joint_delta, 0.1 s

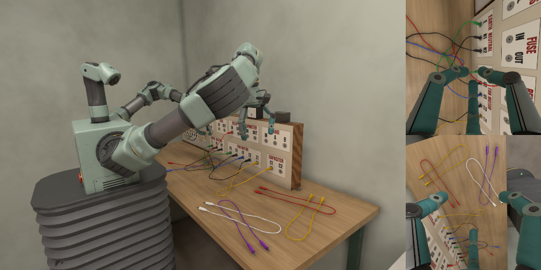R joints 137 51 -111 95 164 -132 -49, 448 -337 1150, 5 -5 -100, -74 67 -6, 95, tips 0 -56 147, 48 28 146, -48 28 146. L joints 120 22 -113 105 -139 111 80, 578 165 1046, 53 39 -75, 61 45 66, 19, tips 0 18 147, 15 -9 147, -15 -9 147. Torso joints 301. Base. Camera -70 -883 1330, 49 84 -24, 85 -52 -6

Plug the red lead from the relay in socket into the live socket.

R500500500500500500500501t500499500i500500500m500501500 L504503477532505580583499t500499500i500500501m500500500 B500500500
